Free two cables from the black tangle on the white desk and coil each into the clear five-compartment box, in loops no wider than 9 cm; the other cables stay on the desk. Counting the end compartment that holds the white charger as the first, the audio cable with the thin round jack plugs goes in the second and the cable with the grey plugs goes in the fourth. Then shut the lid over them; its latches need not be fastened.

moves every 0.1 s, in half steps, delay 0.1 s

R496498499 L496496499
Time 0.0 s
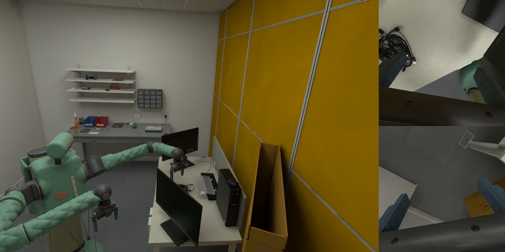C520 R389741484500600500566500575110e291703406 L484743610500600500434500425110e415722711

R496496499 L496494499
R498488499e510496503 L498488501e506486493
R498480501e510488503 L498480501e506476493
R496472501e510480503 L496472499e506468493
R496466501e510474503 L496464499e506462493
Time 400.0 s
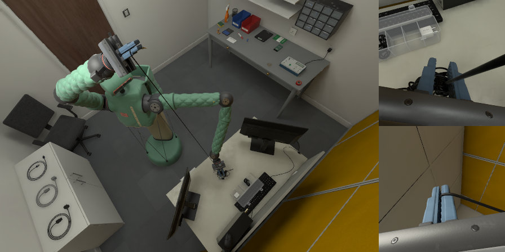C563 R458580355582448479536578449002e311680401 L533916334531562428405520477020e537784451

hold
hold
hold
R487494503496502498500 Le500514484
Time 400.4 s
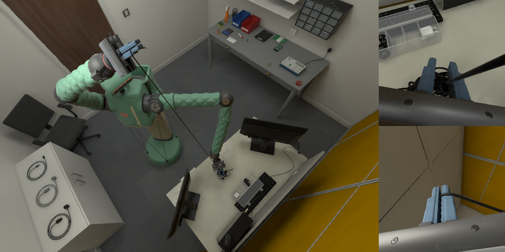C563 R458580356582448479536578448002e311680401 L534916334531562428405520476020e537784451

R491502502 Le500508477
R496512501
R501520502497500500500 L500504500499502498500
R504524505 L500502500493506498500
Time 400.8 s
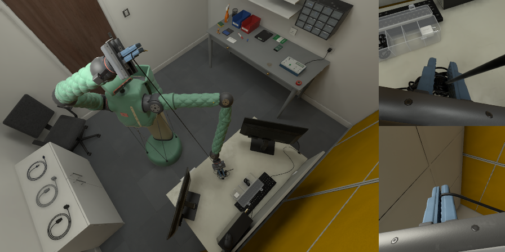C563 R458584355582447479536577448002e310681398 L534917334531562428405521477020e537782449

R504524505 L499496498489508496500
R502516506 L496492498485512494500
R498506507 L494490499481516495500
L494486499478520495500
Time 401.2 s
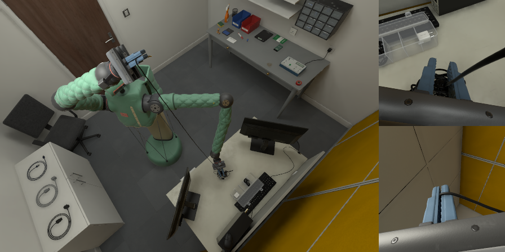C563 R459588355582447479536576447002e308684393 L533917333526553419404521483020e537784449

L493486501475520494500
R495498504 L490488500473522495500
L490488500472524497503
L491488502470526498500
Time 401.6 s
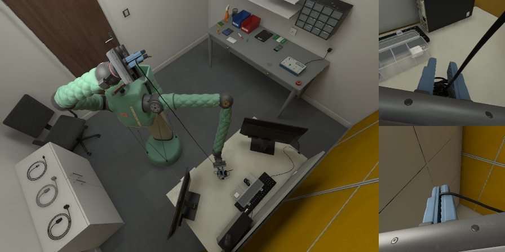C563 R459588355582447479536576447002e308684393 L532915333514536408403523494020e537787449

L490488503470524498510
L488488504472524499500
L490486503474522500507
L491488505476520501500
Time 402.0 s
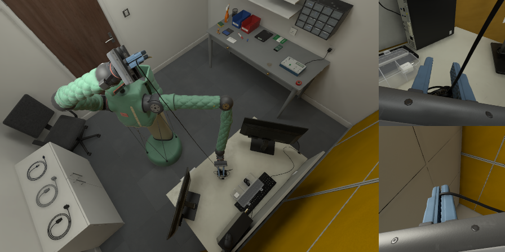C563 R459589355582447479536576447002e308684393 L531913333499519402403523505037e537790448

L492488506478518502503
L494490505483516501500
L495492504487510500500
L497494502493506501500
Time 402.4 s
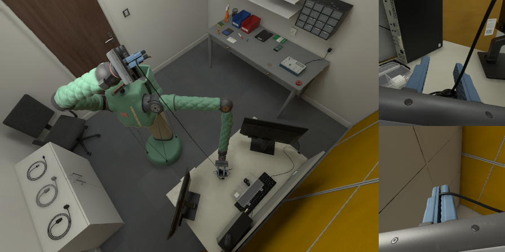C563 R459589355582447479536576447002e308684393 L529912334486504401404523514040e537796446

R494494505
R492488506 L497496502
R491482507 L497496502498500501500
R491478507
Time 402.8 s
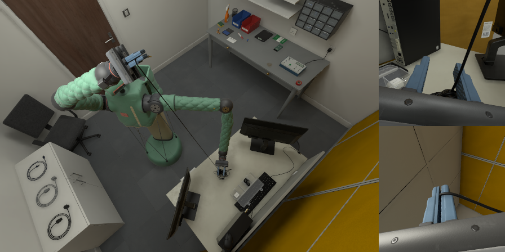C563 R459588355582447479536577447002e308684393 L529912334485502401404523515040e537797446

R491476507
R491474507
R489472506
R489476506
